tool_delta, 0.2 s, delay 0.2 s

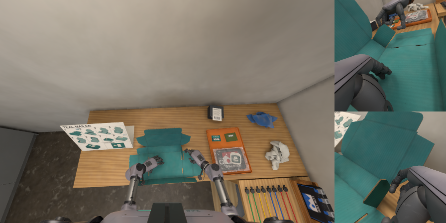R 157 930 -1, -45 88 15, -38 -34 86, 29, tips 16 16 108, 24 77 110, 5 44 74, -11 40 66, -27 38 60. L -83 975 -89, 25 95 -19, -77 8 -64, 96, tips 15 12 123, 26 -105 124, 5 -106 125, -16 -106 122, -40 -102 103. Base. Head 0 69. Camera 1793, 0 93 36, 100 0 0

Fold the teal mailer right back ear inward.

R456510484515521491499t500500500i500500500m500500500r500500500 L498502511502501502492t489480503i500500500m500500500r501516503 B500500500 E500500
